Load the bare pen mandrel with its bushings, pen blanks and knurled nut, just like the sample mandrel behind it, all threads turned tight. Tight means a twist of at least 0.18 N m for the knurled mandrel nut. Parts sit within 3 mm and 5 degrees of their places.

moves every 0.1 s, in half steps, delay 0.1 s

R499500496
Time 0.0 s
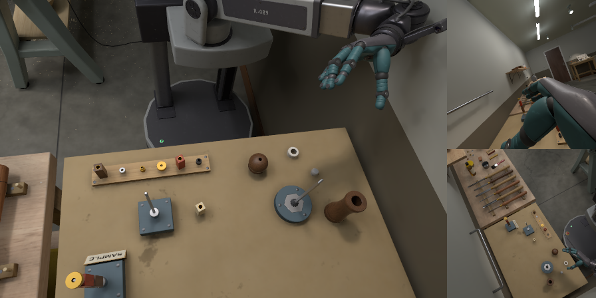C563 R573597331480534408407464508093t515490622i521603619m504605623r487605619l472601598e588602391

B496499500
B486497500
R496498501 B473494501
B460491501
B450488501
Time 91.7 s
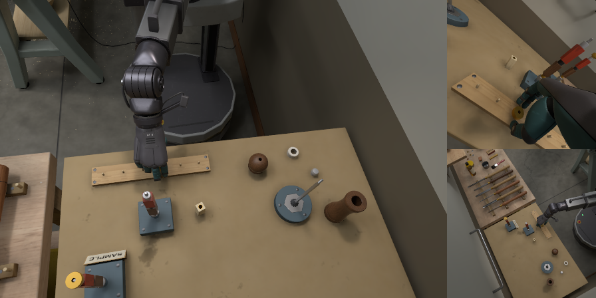C563 R477677325501600500513500401035t515523622i524573623m506573623r491531578l482532570e472628377

Rt500504500i500493500
Rt500504501i500493500m500494500
Rt500503500i500494499m500494499
Rt500504500i500494499m500494500
Rt500501500i500499500m500494500
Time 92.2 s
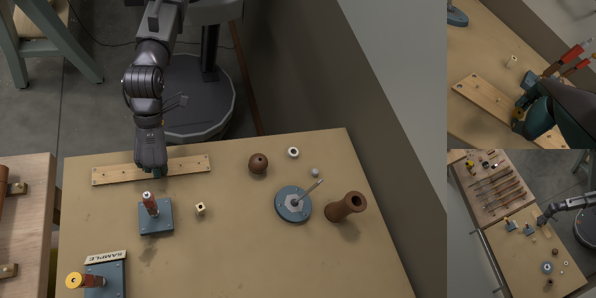C563 R477677324501600500513500401021t515528622i524564623m506564623r491531578l482532570e472628377

Rt500507498i499498500m500498499
Rt502518494i498492498m500493496r501499496l501500497
Rt502523491i498489497m499491495l502499496
R499496498t502520492m499490495r500499496
R499488498t502521492i498488497m499489495r500499496l502500496
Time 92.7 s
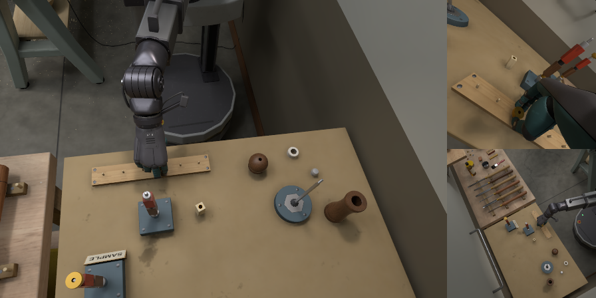C563 R477677325501600500513500401017t515530621i524563623m506563623r492531575l482531567e472628377

R499474498i498487497r500499496l502500496
R499458498t503521492m500488495r500499496
R500438494t503522491r500499496l501499496
R500422487t503523491r500499496l500499496
R501408481t504526489i498486496m500488495r500499496
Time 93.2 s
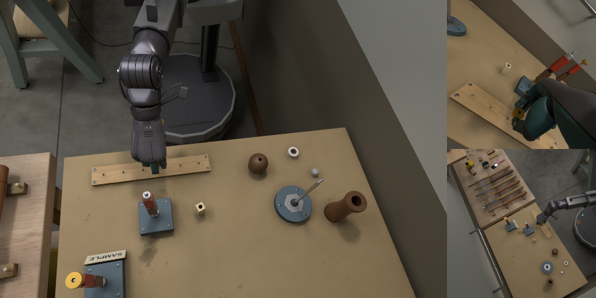C563 R477666324501600500513500401017t515530622i524562623m506562622r492529571l484531562e472621376

R500398477t504529487i498485495m500486494r500499496l500500497
R499392475r500499496
R498392473r500500496
R499398463l500501499
R499406446
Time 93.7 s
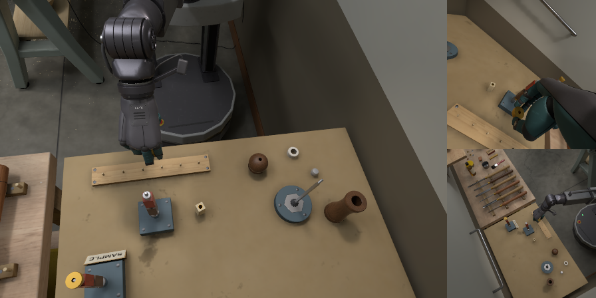C563 R477638317501600500513500401016t514531621i525561623m507562623r492528566l483530557e471598369

R498426430
R498454415t505528487r500501497
R500480415
R499500427
R499506446
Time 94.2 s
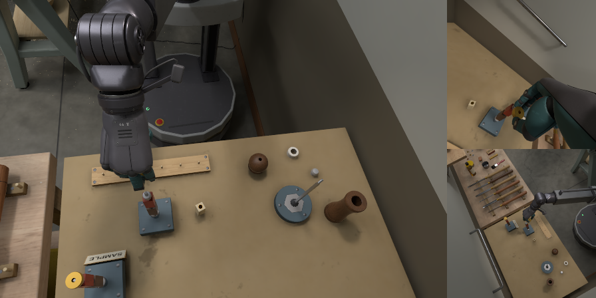C563 R476624298501600501513501401016t514531621i525562623m507562623r492529564l483531556e471582350

R500506465t506528488i496484495m499485493
R501504481
hold
hold
hold
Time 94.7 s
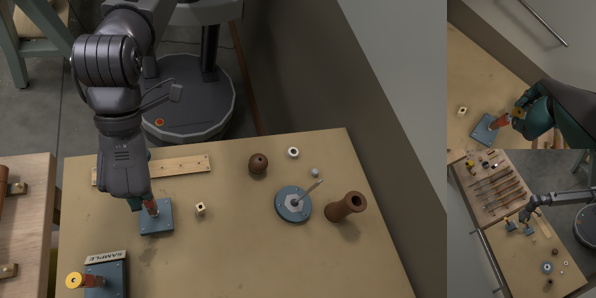C563 R476626291501600500513500401017t516531622i524562623m507562623r492529564l483531556e471583342

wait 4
R498502501
R498506499
R498508499
R499508498
R500508500
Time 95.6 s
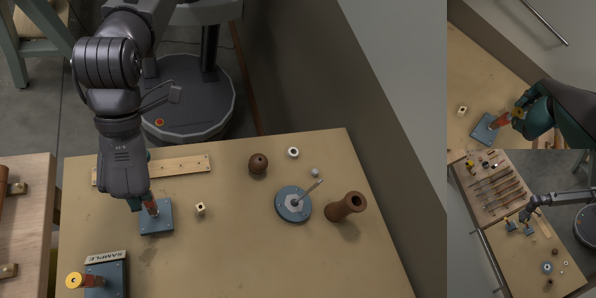C563 R476627291501600500513500401017t516531622i524562623m507562623r492529564l483531556e470584342

R500506500
R499506498
R499506498
R500506500
R500506500
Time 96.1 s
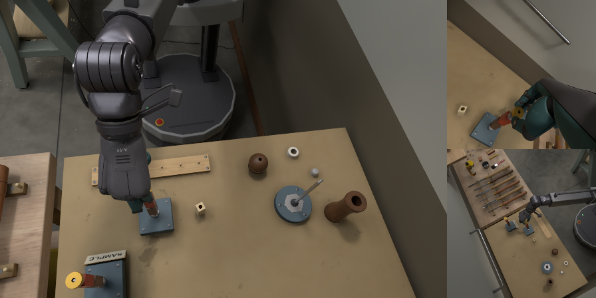C563 R476629291501600500513500401017t516531622i524562623m507562623r492529564l483531556e470586342

R500506500
R498508501
R498506501
hold
R500500500
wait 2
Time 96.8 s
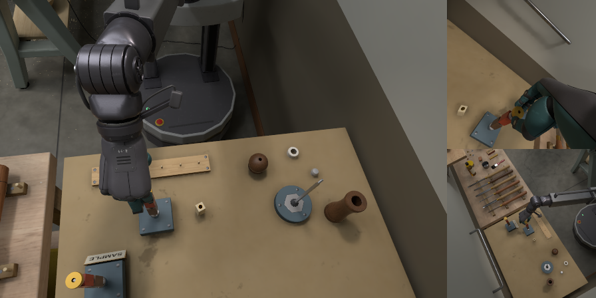C563 R476630291501600500513500401017t516531622i524563623m507562623r492529564l483531556e470587342

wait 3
Rt501514495i498491498m499492497r500500499
R500502500t500499500i500499500m500499500r500500499
Ri500501500m500501500r499500500
R500500500r499500500
Rt501500500i500501500m500501500r500500499
Rt500499500r500500499
Rt500495500i500505500m500505500r500500501l500500501
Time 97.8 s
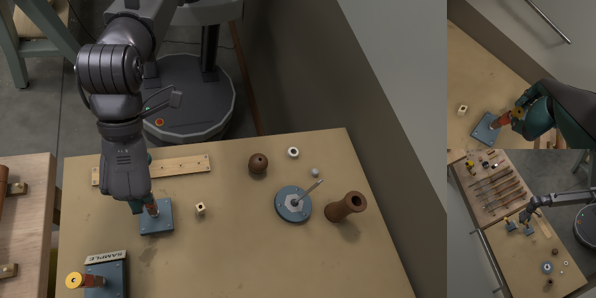C563 R476630291501600500513500401021t516529622i525565623m507565623r492529564l483531556e471587342

Rt499494499i499507499m500507499r500499505l500500506
Rt499496500r499501510l500499507
Rt499499500i499502500m499502500l500500506
R501500498i500499500l500501507
Rr500502505l500502507
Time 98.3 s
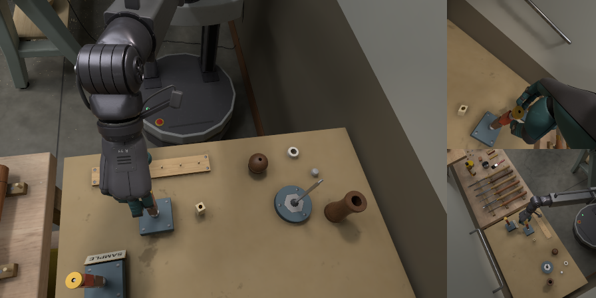C563 R476630291501600500513500401032t515524622i524572623m506571623r491530573l482531563e471587342

Rt500501500i500499500r500501503l500501503
R503500495r500501503l500501502
R520500477l500501502
R540500465l500500503
R545500497
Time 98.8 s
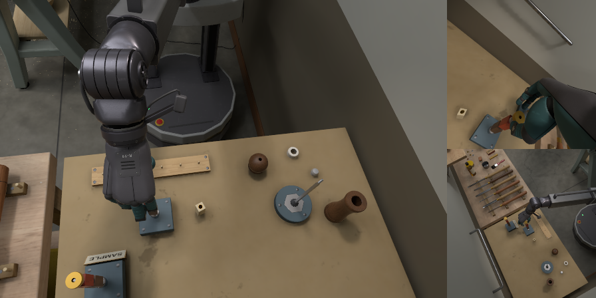C563 R479630288501600500513500401036t514520622i524570623m506570623r491531578l482532569e472587340

R532502537t500507499
R485500556
R441500547t500501500
R415500510
R412500476502502501500m498490498
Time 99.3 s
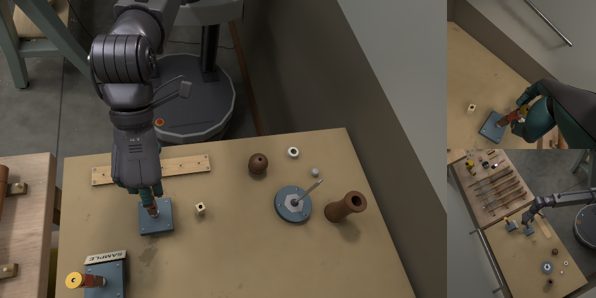C563 R478630296501600500513500401037t515525622i524571623m508584625r491531578l482532570e473587347

R443500450m498484497
R501500441i497490500m500495499
R560500455i499497500m500499500
R587500485i500499500m500502500
R578500523i500501500
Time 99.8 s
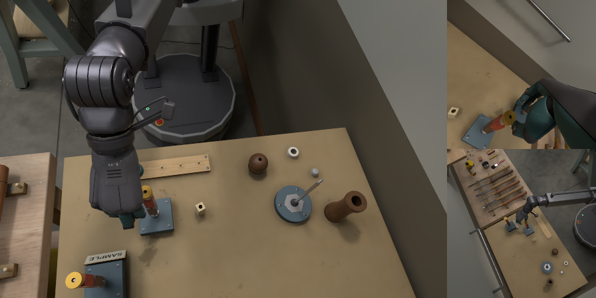C563 R475630286500600501512501401032t506522622i523569623m506569623r491531578l482532570e469586337

R557500550t516507501m500501500
R498502557t515514499
R443500546t503504500
R414500511500500500500t499500500
R410500477m498491499
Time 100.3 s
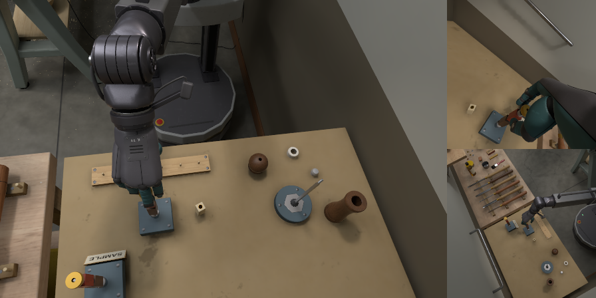C563 R478630296500600500513500401036t517526622i524571623m509583625r491531578l482532570e474587347

R444502452m498485497
R501500441i498490499m500495499
R560500455i500497500m500499500
R587500485i500499500m500501501
R578500523i500501500
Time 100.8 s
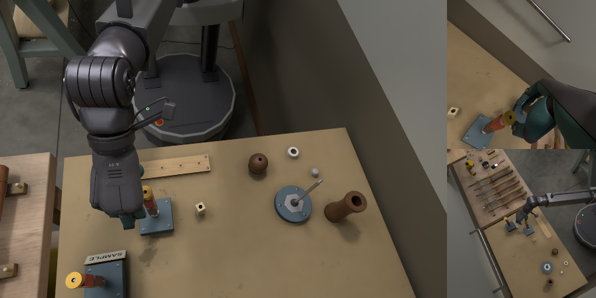C563 R475630286499600501512501401032t506522622i524569623m506569623r491531578l482532570e469586337

R557500550t516506501m500501500
R498500557t516514499
R443500546t504504499
R414500511t499501500
R410502477t497499500
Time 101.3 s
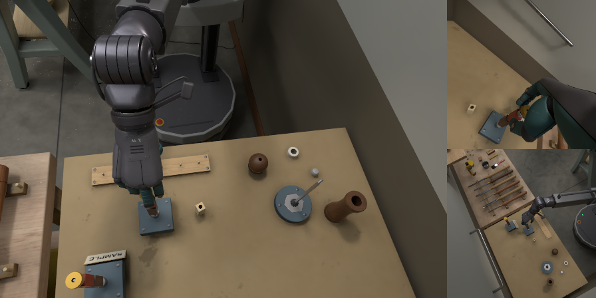C563 R478630296500600500513500401035t518526622i524570623m509583625r491531578l482532570e474587347

R444502452m498485497
R499498442i498491499m500495499
R557500454i500498500m500499500
R587500483
R578500525
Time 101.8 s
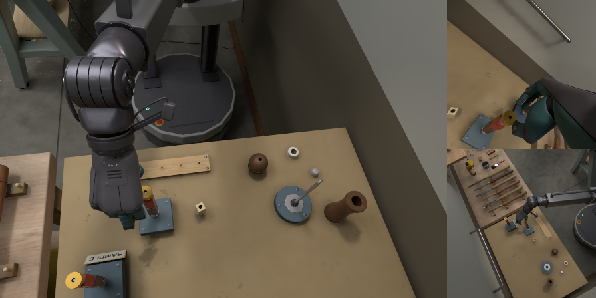C563 R475630285499600501512501401032t506522621i524570623m506569623r491531578l482532570e469586337

R557500552t516506501m500501500
R500500556t519514500
R443500546t505504500
R414500511t500501500
R410502479t497499500m498492499
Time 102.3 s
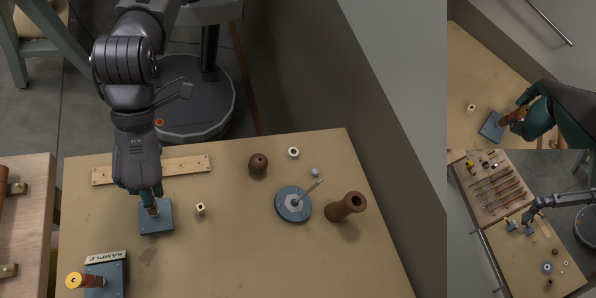C563 R478630296500600500513500401035t518526622i524570623m509583625r491531578l482532570e474587347

R444502452m498485498
R501500441i497491499m499495499
R558500456i499498500m500499500
R587500485m500501500
R578500523
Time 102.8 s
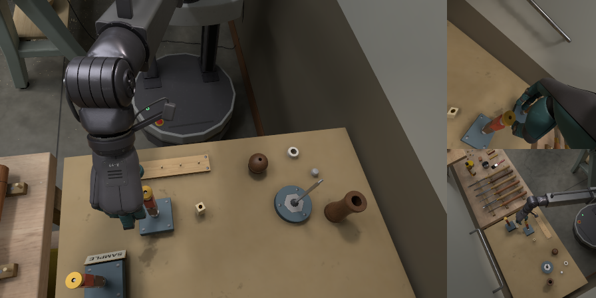C563 R475630286499600501512501401032t506522622i523570623m506569623r491531578l482532570e469586337

R562500548t516506501m500501500
R534500538t518514500
Rt504504500
R498500501t499501500
Rt497499500
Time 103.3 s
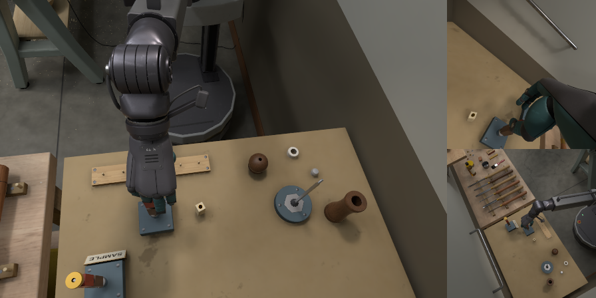C563 R486630292500600500513500401029t518526622i523570623m506570623r491531578l482532570e479587344

hold
hold
R464500519
R428500532
R412500512
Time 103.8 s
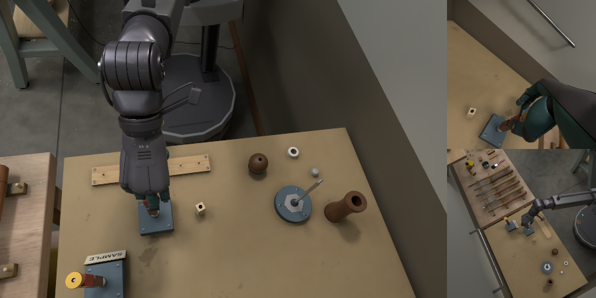C563 R481630295500600500513500401031t515525622i523570623m507573624r491531578l482532570e477587345

R412502478m498490498
R447502453m498485497
R504500443i498491499m500496499
R560500457i500498499m501500500
R587500485m500502501
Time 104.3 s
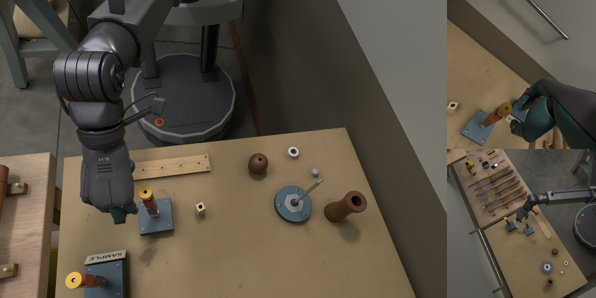C563 R471630287500600501513501401029t515525622i523569623m506568622r491531578l482532570e465587339

R580500522
R557500550t515507500i500501500m500501500
R498502557t515514499
R443502546t503504500
R415500510t499500500
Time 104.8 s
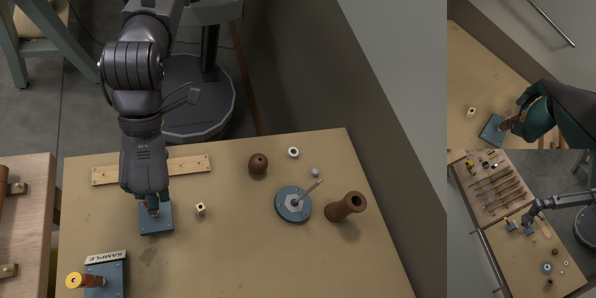C563 R481630295500600500513500401030t517526622i523570623m507572623r491531578l482532570e476587345

R410500477m498491498
R444502452m497485498
R501500441i498491500m499495499
R558500456i500498500m500499500
R585500485m500501500
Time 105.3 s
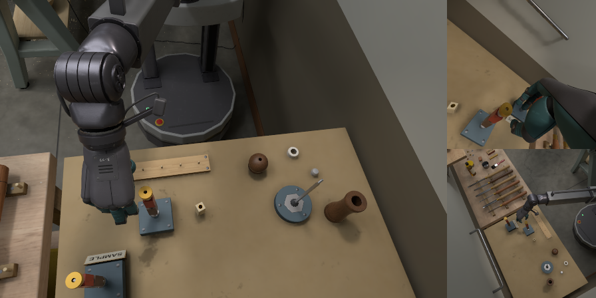C563 R471630286500600501513501401029t515525622i524570623m506568622r491531578l482532570e465587339

R578500525
R557500552t516506501m500501500
R500500556t517514499
R442500544t504504499
R414500511t499501500
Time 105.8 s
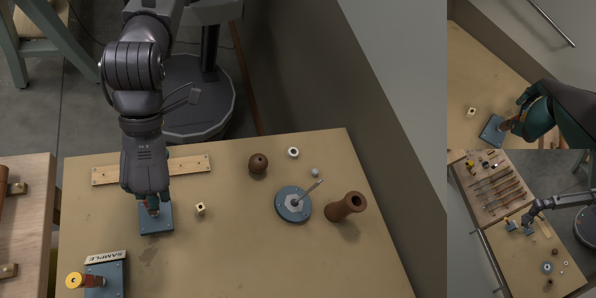C563 R481630295500600500513500401030t518526622i524570623m507572623r491531578l482532570e477587345

R408502477
R444502452m498485498
R501498441t499499500i497491499m499495499
R558500456i499498500m500499500
R585500485m500501500
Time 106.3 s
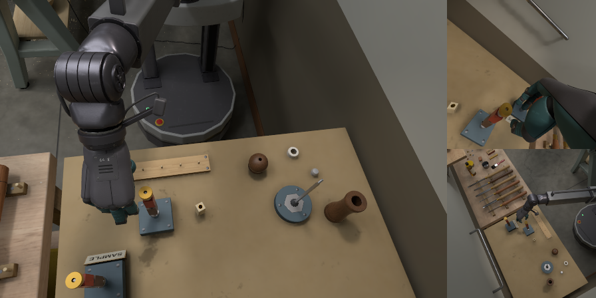C563 R471630286500600501513501401029t515525622i524570623m506568622r491531578l482532570e466587339

R578500525
R557500552t516506501m500501500
R498500557t517514499
R442500544t504504499
R414500511t499501500
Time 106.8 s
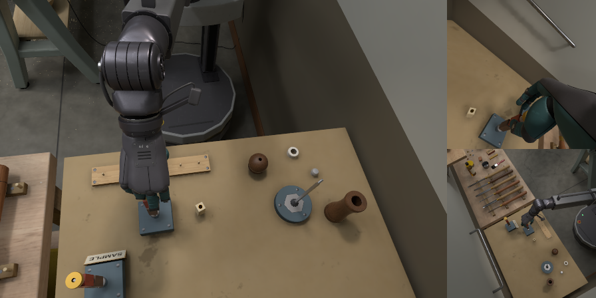C563 R481630295500600500513500401030t518526622i523570623m507572623r491531578l482532570e477587345

R410502477
R444502452m498485498
R501500441t499499500i498491499m500495499
R558500456i500498500m500499500
R585500485m500502500
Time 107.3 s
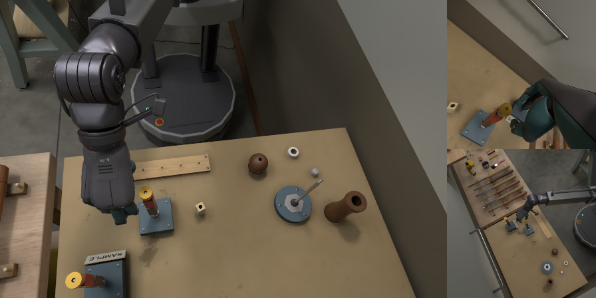C563 R471631286500600501513501401028t515525622i523569623m506568623r491531578l482532570e465587339

R578500523
R562500548t516506501i500501500
R534500538t517514500
Rt504505500
Rt499501500
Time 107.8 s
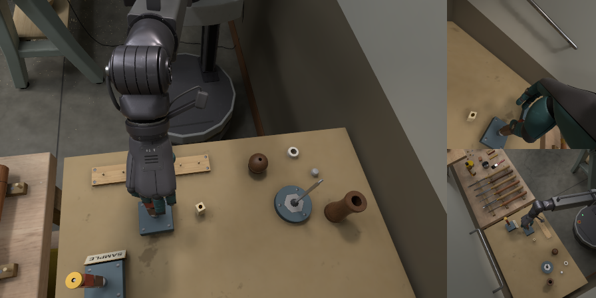C563 R486631293500600500513500401030t518525622i524570623m506570623r491531578l482532570e479587344

hold
hold
hold
R464500519
R429500534499500498500
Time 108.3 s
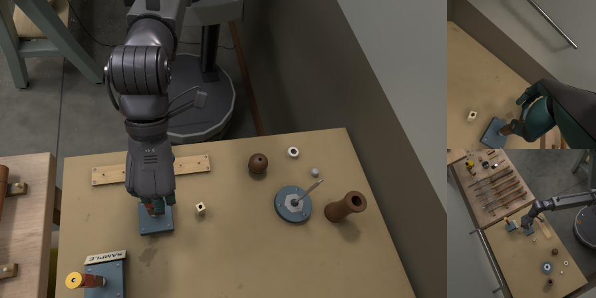C563 R485631293500600501513501401030t515525622i524570623m506570623r491531578l482532570e479587344

R412500513
R415502479m498489499
R447502453i497492500m499484498
R503500441i498490499m500495499
R560500455i500497500m500500499
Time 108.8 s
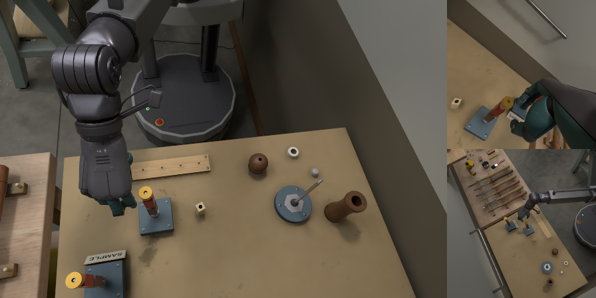C563 R468631290501600500513500401029t515525622i524571623m506568623r491531578l482532570e464587342

R587500485i500500499m500502500
R580500524i500501500
R557500552t516504501i500501500
R505500559t524510500
R443500546t507505499
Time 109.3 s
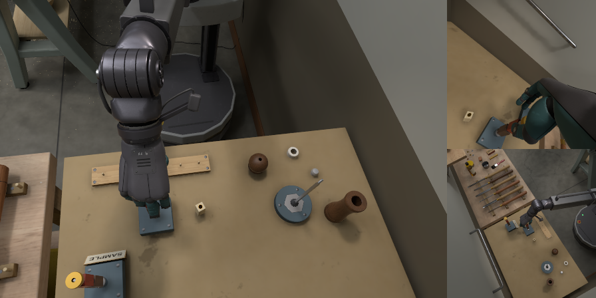C563 R484631292500600500513500401032t514523622i524570623m506570623r491531578l482532570e477587342

R414500511t500501500
R408502477
R442502451t497499500m496483497
R495500441i496490499m499493498
R557498454i499497500m500499500
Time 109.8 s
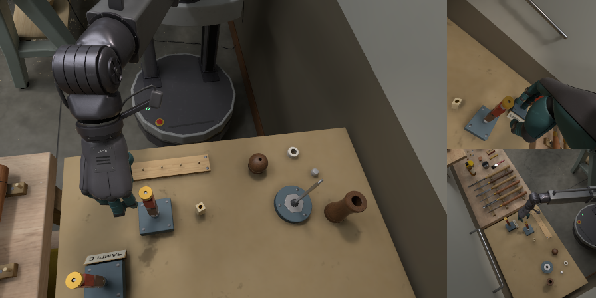C563 R469631290501600500513500401030t516525622i524571623m506569623r491531578l482532570e464588343

R587500483i500499500
R580500524i500501500m500502501
R557500552t516505501
R505500559t523511501m500501500
R442500544t506505500
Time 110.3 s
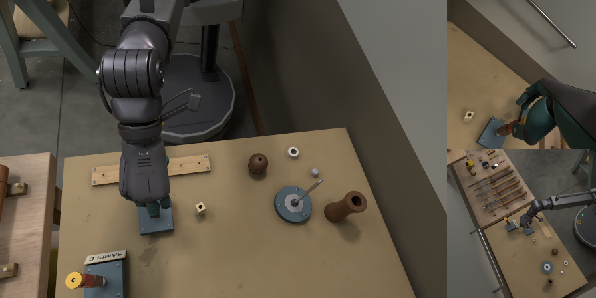C563 R484631292500600500513500401032t514523622i523570623m506570623r491531578l482532570e477587342

R414500511t500501500
R410500479t497499500m498491498
R442500452i498496500m498484497
R499500442i497490499m500494499
R558500456i500497500m500499500
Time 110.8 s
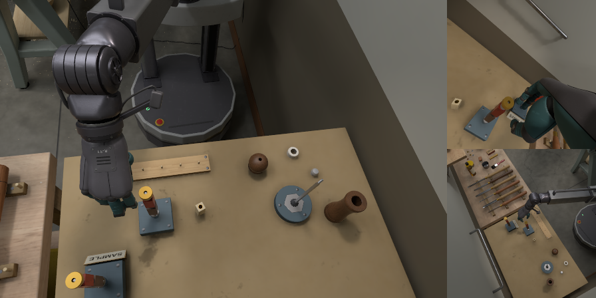C563 R469631290501600500513500401030t515525622i524571623m506569622r491531578l482532570e464587342

R587500483m500502501
R576500523i500501500
R557500552t516506501i500501500
R505498559t523512501
R443500546t506505500
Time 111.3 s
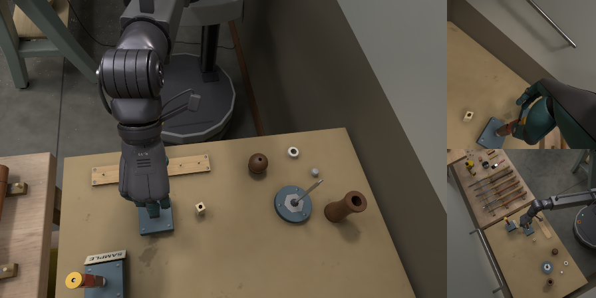C563 R484631292500600500513500401032t514523622i524570623m506570623r491531578l482532570e477588342

R414500511t500501500
R410502477t497499500m498491498
R444500452m498484497
R499498442i497490499m499494498
R558500456i499497500m500499500
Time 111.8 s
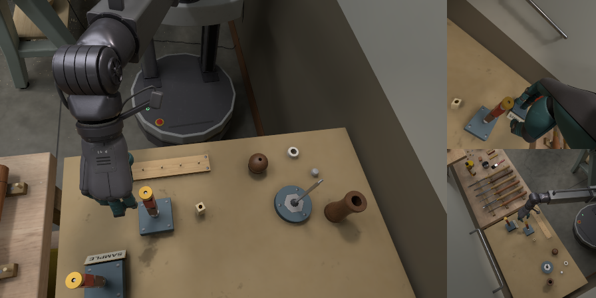C563 R469631290501600500513500401030t516525622i524571623m506569623r491531578l482532570e464588342

R587500483i500499500m500502500
R578500523t502501500i500501500
R555500552t516506501
R503500560t522513501
R443500546t506505499
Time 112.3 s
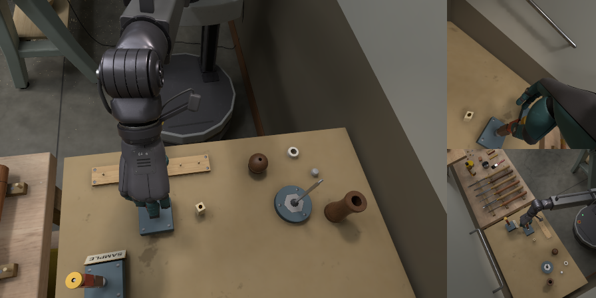C563 R484631293500600500513500401032t514523622i524570623m506570623r491531578l482532570e477587342

R415500510t500501499
R412502476t497499500m498490499
R442500451m498483498
R494498445i497490499m500494499
R537498477i500497500m500499500
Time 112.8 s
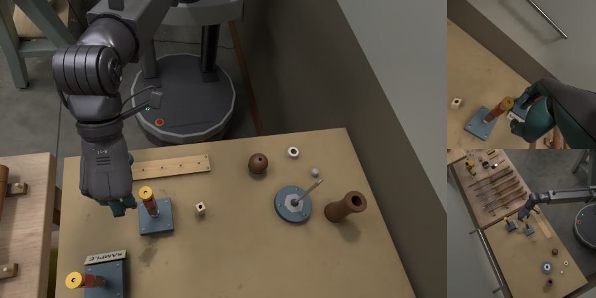C563 R469631289501600500513500401030t515525622i524571623m506569623r491531578l482532570e464588342

R547500517i500499500m500502500
R533500526i500501500
R510500512i500501500
R500500500
hold
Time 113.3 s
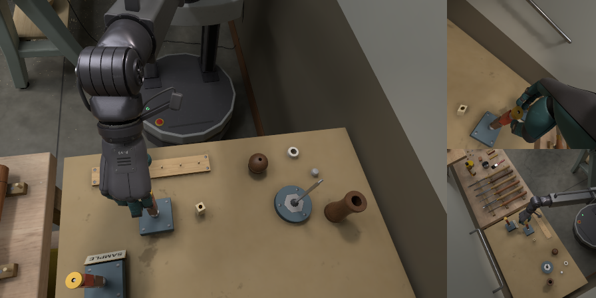C563 R476631291501600500512500401030t515525622i524570623m506570623r491531578l482532570e470588342

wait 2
Rt500504500i500497500m500497500
Rt500505500i500496500m500495500
Rt500505500i500496500
Rt500502500i500496500m500495500
Rt500499500i500496500m500495500
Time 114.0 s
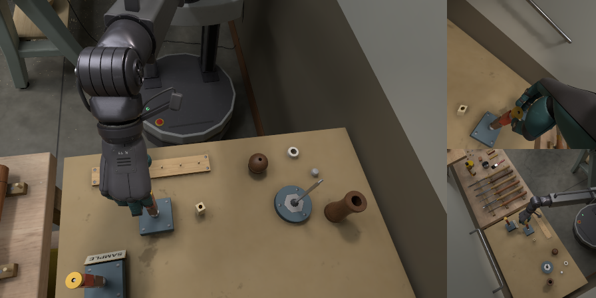C563 R476631291501600500512500401022t515528622i524566623m506565623r491531578l482532570e470587342

Ri500496500m500495500
Rt500502500i500499500m500499500
Rt502516495i499494498m500494497r500500498l500500499
Rt503529488i498487496m499488494r500499496l501499497
Rt505537482i497481494m499482491l502499496
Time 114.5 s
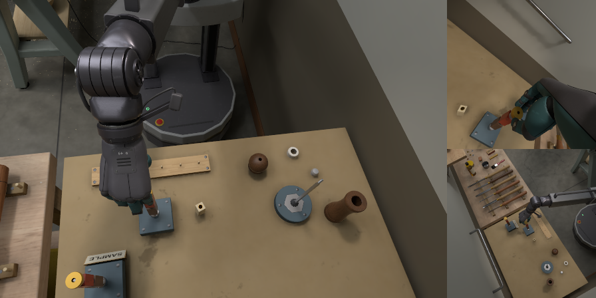C563 R476631291501600500512500401018t515529622i524564623m506562623r491531578l482532570e470587342

R502500499500506500500t505535482r500499496l502500496
R502500499500518500500i497481494m499482491r500499496l502500496
R504500499500524500500r500499496l501499496
R504500499500526500500r500499496l501499496
R502500499500522500500r500499496l500499496
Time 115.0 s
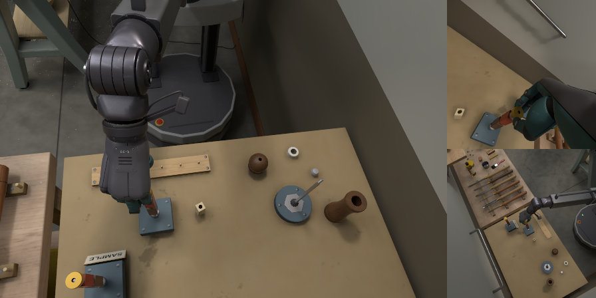C563 R476631291501600500500500400016t512531621i524562623m505561622r492530573l484531563e473588343

R502500499500516500500
R502500499501512502500t510534483r500499496l500500498
R501500498501512502500
R501500498500510500500i496481494r500499496l501501498
R502500499500510500500
